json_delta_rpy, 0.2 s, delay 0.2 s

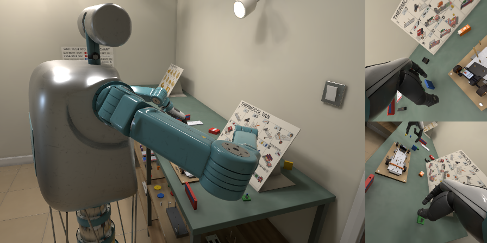R 444 -273 113, 0 0 -100, 70 72 0, 7, tips 15 31 125, 15 62 126, 6 44 74. L 504 207 100, 3 12 -99, -96 26 0, 39, tips 15 -10 125, 15 -84 126, 7 -44 75. Base. Camera -147 -810 600, 52 78 -35, 84 -54 4

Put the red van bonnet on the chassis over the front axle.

{"left": {"position": {"x": 11.8, "y": 22.7, "z": -1.6}, "rotation": {"roll": -0.5, "pitch": 0.2, "yaw": 7.8}}}
